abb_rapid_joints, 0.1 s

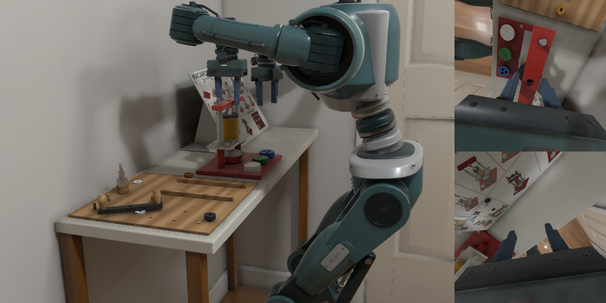R joints 104 85 -106 122 -91 87 -114, 348 -370 152, 0 0 -100, -48 -88 0, 59. L joints 102 4 -95 94 -79 86 -1, 379 -70 202, 0 0 -100, 100 0 0, 44. Torso joints 354. Base. Camera -170 1353 455, 35 -90 -26, -93 -36 -3
T_ROB_R: MoveAbsJ [103.6,84.8,-106.1,122.3,-90.5,87.0,-113.9], vmax, fine, tool0;
T_ROB_R: g_MoveTo 59.1;
T_ROB_L: MoveAbsJ [101.5,3.6,-94.5,93.7,-78.7,85.7,-0.9], vmax, fine, tool0;
T_ROB_L: g_MoveTo 43.9;
Set_torso [354.1];
Set_base [0.0,0.0,0.0];

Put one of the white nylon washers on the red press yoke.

T_ROB_L: MoveAbsJ [102.6,3.8,-93.3,93.0,-77.5,87.0,-1.8], vmax, fine, tool0;
Set_base [0.0,0.2,0.0];
